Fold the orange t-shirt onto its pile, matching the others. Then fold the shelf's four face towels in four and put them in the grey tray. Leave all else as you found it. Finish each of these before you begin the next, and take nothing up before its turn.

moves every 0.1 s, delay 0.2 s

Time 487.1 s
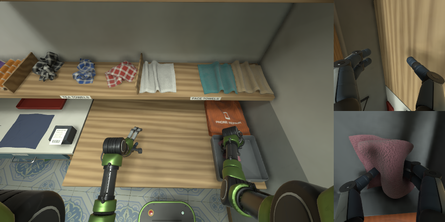C555 R602745345497600500400497500046t500470644i512532646m488532646e562656269 L457699345528558576480581446079t500548645i512452647m488452647e444658226 E500554

hold
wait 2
R499496499t500500501
R499491499m500500501
R498485499500501501500t500499501
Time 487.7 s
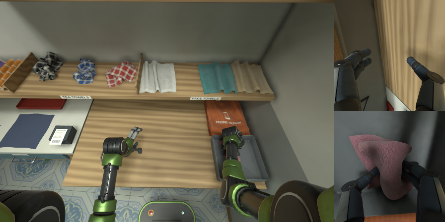C555 R602745345497600500400497500044t500470645i512531646m488530646e562656269 L457699345528558576480581446079t500548645i512452647m488452647e444658226 E500554

R498481499500503501500t500499500
R497477499500509502500
R496476499501515503500
R495477499501520504500
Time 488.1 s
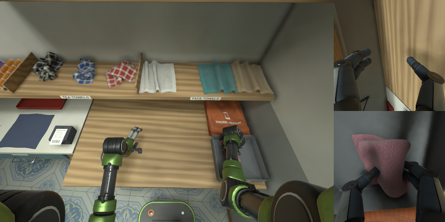C555 R601741345496600500400496502045t500469646i512530646m488530647e561656267 L457699345528558576480581446079t500548645i512452647m488452647e444658226 E500554

R494480499501523505500
R494484499500524504500
R493488499500525504500
R493492499500525502500
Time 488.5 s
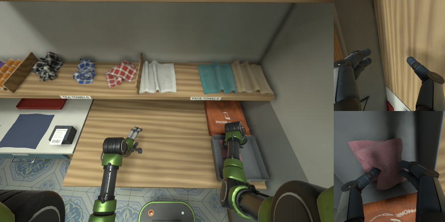C555 R599734345492600503403492523045t500468646i512530646m488530647e562656268 L457699345528558576480581446079t500548645i512452647m488452647e444658226 E500554

R493493499501525502500
R492495499500524501500
R493495499500524501500
R493496499500524501500
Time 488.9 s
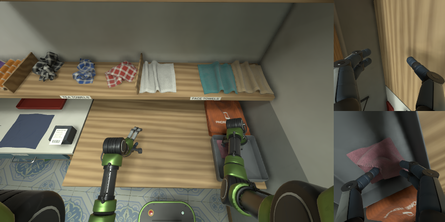C555 R597731345490599505412489546045t500468646i512530646m488530647e562655269 L457699345528558576480581446079t500548645i512452647m488452647e444658226 E500554

R493497499500525501500
R494498499500525501500
R494499499500525500500
R494500499499524500500
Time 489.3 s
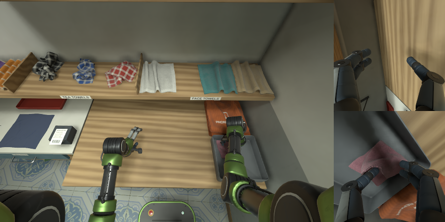C555 R595730345491599508430488570045t500468646i512530646m488530647e563655272 L457699345528558576480581446079t500548645i512452647m488452647e444658226 E500554

R494501499499524500500
R495502499499524500500
R495503499499524500500
R496504499499522500500
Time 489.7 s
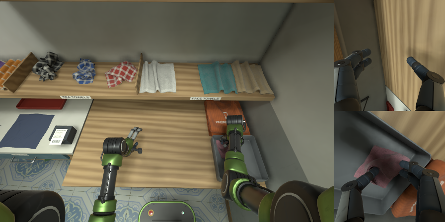C555 R593730345494599510451489586045t500468646i512530646m488530647e564654274 L457699345528558576480581446079t500548645i512452647m488452647e444658226 E500554

R497504499499519500500
R498503499499515500500
R498502500500512500500
hold
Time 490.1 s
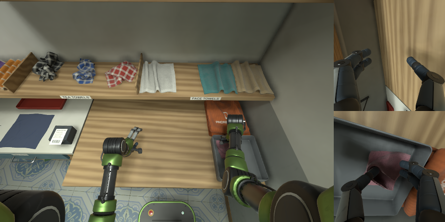C555 R592732345496599510473490596045t500468646i512530646m488530647e565653276 L457699345528558576480581446079t500548645i512452647m488452647e444658226 E500554

hold
hold
hold
hold
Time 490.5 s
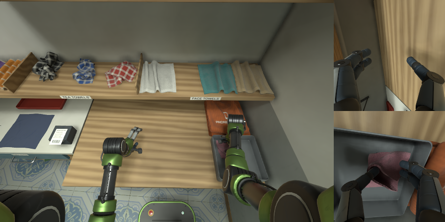C555 R592732345497599510481490598045t500468646i512530646m488530647e565653277 L457699345528558576480581446079t500548645i512452647m488452647e444658226 E500554

R502500498
R504500497500501500500
R508501496
R511501494
R514502493500502499500
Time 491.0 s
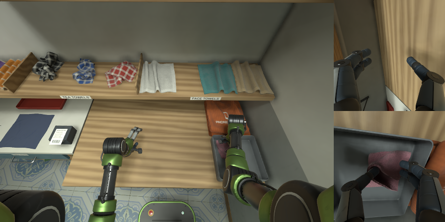C555 R593733345497599510481490598045t500468646i512530646m488530647e565653277 L457699345528558576480581446079t500548645i512452647m488452647e444658226 E500554

R517502492
R519504492500503499500
R519504492
R519505492500502500500
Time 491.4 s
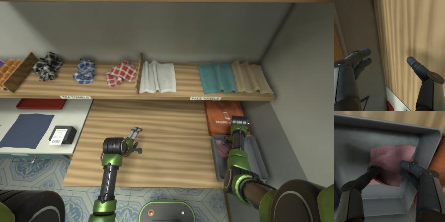C555 R598734343498599510483490598045t500468646i512530646m488530647e567653276 L457699345528558576480581446079t500548645i512452647m488452647e444658226 E500554

R519505493
R519506493500501500500
R519508494
R518509494
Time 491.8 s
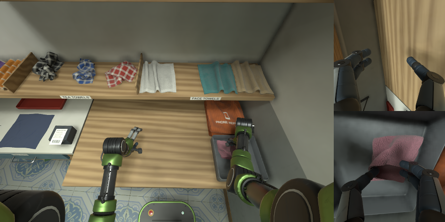C555 R604736341498599510485490598045t500468646i512530646m488530647e569652277 L457699345528558576480581446079t500548645i512452647m488452647e444658226 E500554

R519510494
R519510494
R519509495
R519508496
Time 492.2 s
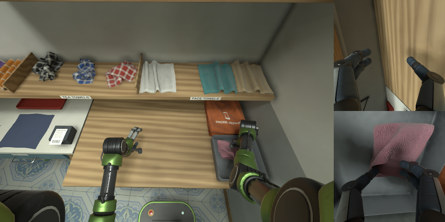C555 R610739339498599510485490598045t500468646i512530646m488530647e572651279 L457699345528558576480581446079t500548645i512452647m488452647e444658226 E500554

R519507496
R518505497
R516504498
R512503498
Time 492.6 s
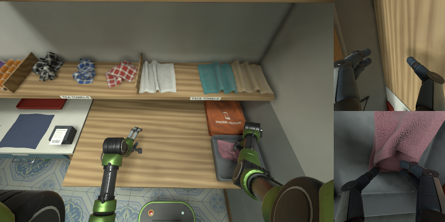C555 R616741338498599510485490598045t500468646i512530646m488530647e575649281 L457699345528558576480581446079t500548645i512452647m488452647e443658226 E500554

R509502498
hold
hold
hold
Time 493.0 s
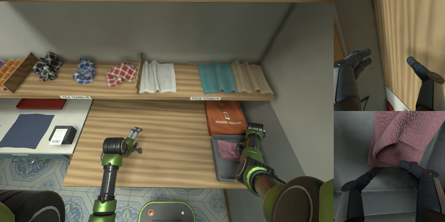C555 R620743338498599510485490598045t500468646i512530646m488530647e578647283 L457699345528558576480581446079t500548645i512452647m488452647e443658226 E500554

hold
R499496499499501500500t500496500i500504501m500505500
R497493498t500488500i500513501m500513500
R495488497499502500500t500483500i500517500m500517500
R493485495498502499500t500487500
R490482495498503499500
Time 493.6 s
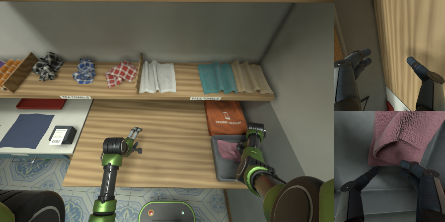C555 R620742338498600509486491599059t500462646i512537647m488537647e578648282 L457699345528558576480581446079t500548645i512452647m488452647e443658226 E500554

R487481495497503499500i500503500
R484484496497503500500
R482489497
R479493498498502500500
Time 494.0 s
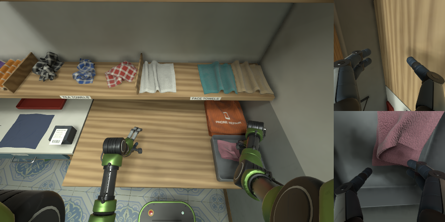C555 R617736336500600507489493599078t500452646i512547647m488547647e574650279 L457699345528558576480581446079t500548645i512452647m488452647e443658226 E500554

R476496499499501500500
R474497499
R473498499
R473499499
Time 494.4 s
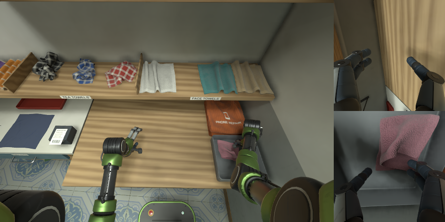C555 R610734336500600505491495599079t500452646i512548647m488547647e571652277 L457699345528558576480581446079t500548645i512452647m488452647e443658226 E500554

R476500499
R479504497
R482509495
R487513492
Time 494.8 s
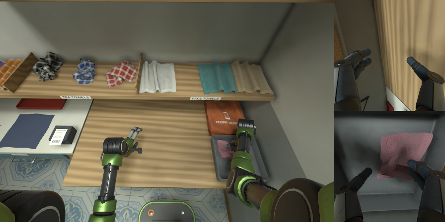C555 R602734336500600505491495599079t500452646i512548647m488547647e567653274 L457699345528558576480581446079t500548645i512452647m488452647e444658226 E500554

R492516489
R500515486
R507513484
R514510483
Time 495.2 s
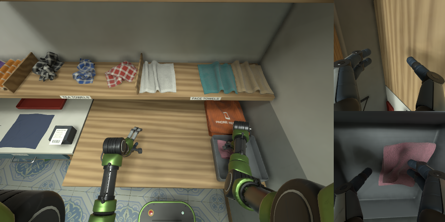C555 R598738333500600505491495599079t500452646i512548647m488547647e566654272 L457699345528558576480581446079t500548645i512452647m488452647e444658226 E500554

R517508482
R518507482
R517507483
R515506484
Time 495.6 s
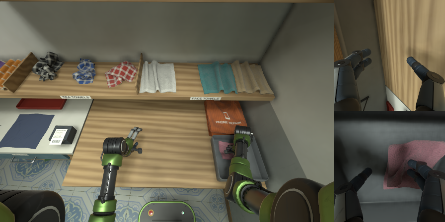C555 R603742328499600505491495599079t500452646i512548647m488547647e567655270 L457699345528558576480581446079t500548645i512452647m488452647e444658226 E500554

R513504486
R511503489
R508502492
R505501495
